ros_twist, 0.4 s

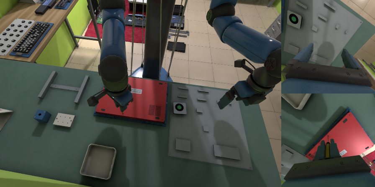R 547 -90 102, 0 0 -100, -58 -82 0, 18. L 480 339 136, 0 0 -100, -30 95 0, 94. Base. Camera 794 19 633, -51 -7 -86, -16 99 2

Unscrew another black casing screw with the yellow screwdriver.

right_twist: {linear: {x: 0.001, y: 0.000, z: 0.000}, angular: {x: 0.00, y: 0.00, z: -2.09}}
right_gripper: {position: 0.000}
left_twist: {linear: {x: 0.000, y: 0.000, z: 0.000}, angular: {x: 0.00, y: 0.00, z: 0.00}}
left_gripper: {position: 0.094}
cmd_vel: {linear: {x: 0.000, y: 0.000}, angular: {z: 0.000}}
